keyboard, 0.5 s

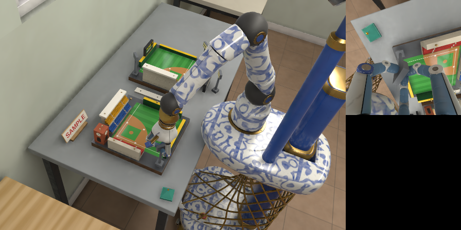R 68 981 704, -5 100 2, -37 -4 93, 9, tips 0 -18 132, 8 6 131, -7 6 131. Base. Camera 1934, 9 74 66, 99 -12 0

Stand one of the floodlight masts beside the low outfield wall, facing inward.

> f5 x9
